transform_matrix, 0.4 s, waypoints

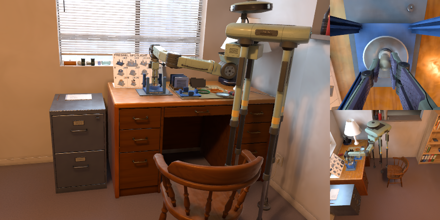R 802 -63 100, 0 0 -100, -66 75 0, 20. Base. Camera -252 1900 576, 41 -86 -31, -89 -45 5
matrix: -0.749 -0.663 0.000 0.802 -0.663 0.749 -0.004 -0.063 0.003 -0.003 -1.000 0.100; gripper: 0.020
base: 0.000 0.000 0.000

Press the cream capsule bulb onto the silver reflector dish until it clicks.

matrix: -0.749 -0.663 0.000 0.802 -0.663 0.749 -0.004 -0.063 0.002 -0.003 -1.000 0.101; gripper: 0.036
